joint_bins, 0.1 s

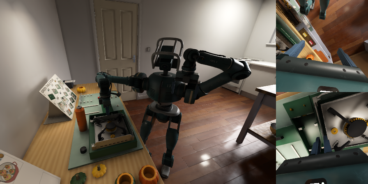R joints 106 58 -91 105 -77 100 -86, 434 -275 138, -1 2 -100, 72 69 0, 12. L joints 155 42 -110 106 142 -102 62, 309 171 327, 0 0 -100, 0 100 0, 110. Torso joints 313. Base. Camera 991 194 618, -83 -37 -42, -42 91 2

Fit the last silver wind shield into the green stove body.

129 136 129 130 128 131 129 37 128 128 128 128 128 128 128 255 128 128 128 128
